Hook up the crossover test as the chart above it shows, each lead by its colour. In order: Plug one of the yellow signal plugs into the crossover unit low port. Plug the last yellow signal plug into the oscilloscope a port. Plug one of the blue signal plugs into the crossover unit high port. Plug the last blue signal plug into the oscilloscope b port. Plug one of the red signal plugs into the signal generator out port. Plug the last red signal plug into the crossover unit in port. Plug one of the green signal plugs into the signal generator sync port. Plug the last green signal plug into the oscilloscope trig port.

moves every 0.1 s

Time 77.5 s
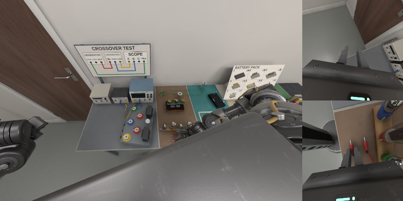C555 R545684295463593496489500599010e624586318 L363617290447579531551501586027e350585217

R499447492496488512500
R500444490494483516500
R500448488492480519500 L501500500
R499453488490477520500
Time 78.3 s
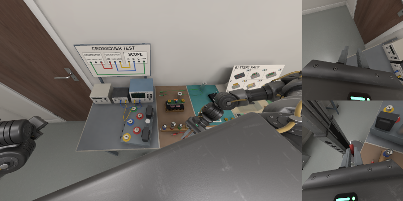C555 R545644286441561447436505577010e635563315 L363617290447579531551501586027e350585217

R499458490485472513500
R498457491485471511500 L500500499
R498456492486471509500
R498454492487471507500e460497540
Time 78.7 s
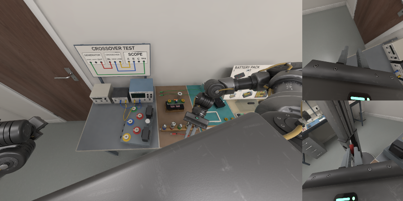C555 R544627282460540417411505545010e625564326 L363617290447579531551501586027e350585217

R498452494487471505500e453493543
R497449495489470503500
R496447497490470502500
R495444499492472501500
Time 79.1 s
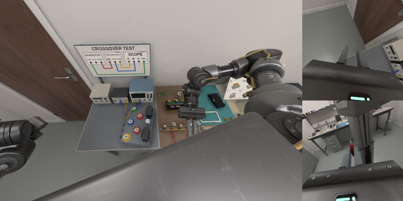C555 R543606280496525403400504505010e605559342 L363617290447579531551501586027e350585217

R494442501494474500500
R493441504496478500500e455467523 L500500500
R490440507496483500500e463464514
R487440510496490500500
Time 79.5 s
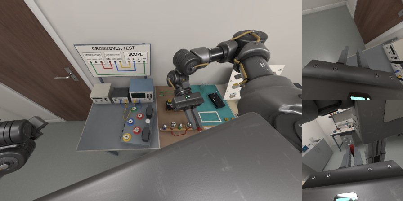C555 R541582282526519405404503474010e588547351 L363617290447579530551501586027e351585217

R484440514497497501500
R482441516497506501500
R481442517497512501500
R486448515497513501500
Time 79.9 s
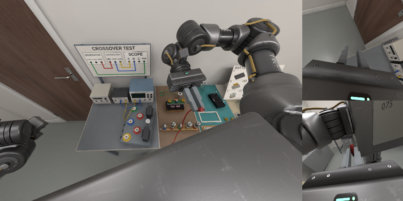C555 R533558288522516404403501478010e592541350 L363617290447579531551501586027e351585217

R490455512497511500500
R494465507498507500500
R496474504498504500500
R497486501
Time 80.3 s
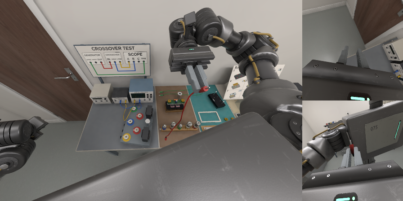C555 R530543291512515402401500488010e597551347 L363617290447579531551501586027e350585217

R498495500
hold
hold
hold
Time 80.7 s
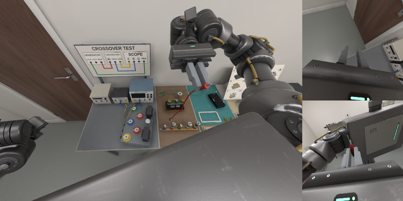C555 R530542291511514402401500489010e597553347 L363617290447579531551501586027e350585217

hold
hold
hold
hold
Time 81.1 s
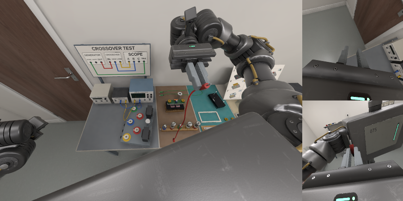C555 R530542291511514402401500489010e597553347 L363617290447579531551501586027e351585217

hold
hold
hold
hold
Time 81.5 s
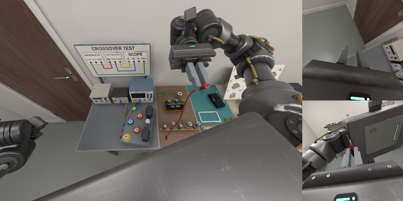C555 R530542291511514402401500489010e597553347 L363617290447579531551501586027e350585217

hold
hold
hold
hold
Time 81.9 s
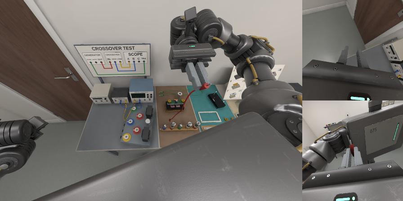C555 R530542291511514402401500489010e597553347 L363617290447579531551501586027e350585217

hold
hold
hold
B500500502
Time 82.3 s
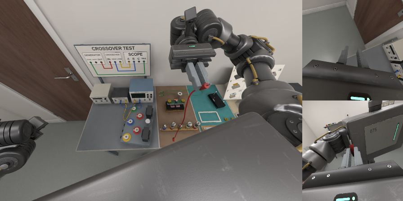C555 R530542291511514402401500489010e597553347 L363617290447579531551501586027e350585217

B500500511
B500500525
L499500499 B500500540
L498500498 B500500552
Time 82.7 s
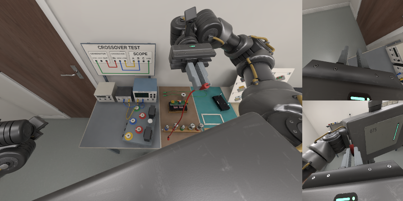C555 R530542291511514402401500489010e596553347 L363617290447579530551501586027e350585217

R497499499 B500500562
L498500498 B500500570
B500500575
R500500500 L500500499 B500500577
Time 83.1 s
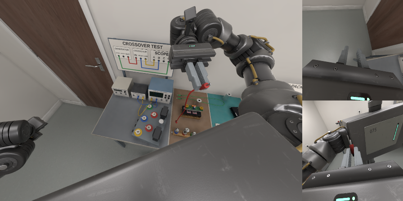C555 R530542291511514402401500489010e597553347 L363617289447579530551501586027e350584217

B500500577
B500500575
B500500571
B500500564
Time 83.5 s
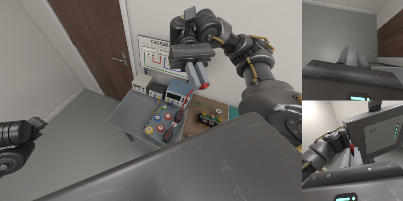C555 R530542291511514402401500489010e593553350 L363617289447579531551501586027e351584213

B500500555
B500500544
R502500500 L502499501 B500500530
B500500517
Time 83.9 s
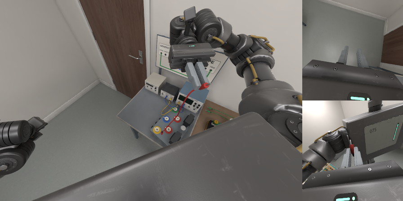C555 R530542291511514402401500488010e597553348 L363617289448579531552501586027e351584217

R503500500 L502500502
hold
hold
hold
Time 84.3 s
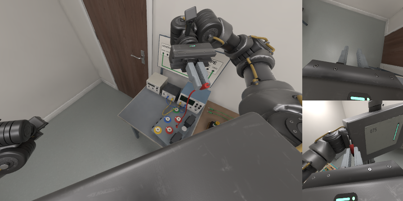C555 R530542291511514402401500489010e597553347 L363617290447579531551501586027e350585217

hold
hold
hold
hold
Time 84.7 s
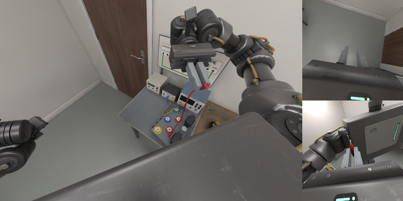C555 R530542291511514402401500489010e597553347 L363617290447579531551501586027e351585217

hold
hold
hold
hold
